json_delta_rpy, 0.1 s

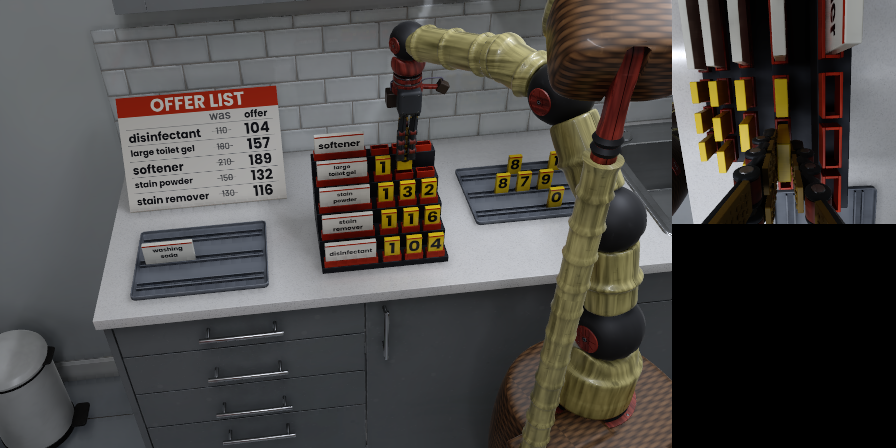R 643 71 229, 1 0 -100, 94 -35 1, 11. Base. Camera -540 814 1142, 70 -33 -63, -45 -89 -3

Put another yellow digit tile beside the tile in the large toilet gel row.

{"arm": {"position": {"x": -0.3, "y": -0.2, "z": -5.2}, "grip": 0.00}}
